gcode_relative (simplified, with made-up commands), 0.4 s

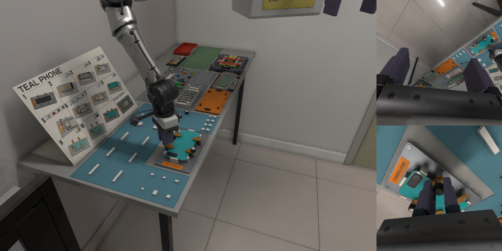R 279 -500 864, 0 0 -100, -96 -29 0, 17. L 444 -66 1290, 0 0 -100, 0 -100 0, 94. Base. Camera 1007 -599 1413, -80 20 -56, 24 97 0

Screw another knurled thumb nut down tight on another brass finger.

T1 G91 G1 X0.1 Y0.1 Z-3.3 A0.0 B0.0 C0.0 S11.5
